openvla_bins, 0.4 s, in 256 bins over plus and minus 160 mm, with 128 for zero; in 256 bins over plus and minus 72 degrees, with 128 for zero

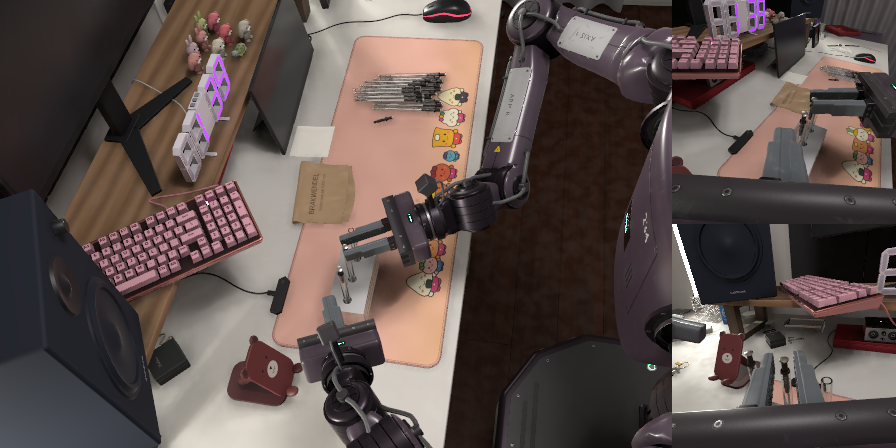R 22 37 1096, -95 31 6, -22 -79 57, 19. L -9 122 1015, -16 -56 82, 97 -26 2, 0. Base. Camera 1837, -13 -55 -82

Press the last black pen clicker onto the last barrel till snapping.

139 121 126 147 129 121 44 128 128 128 128 128 128 0 128 128 128
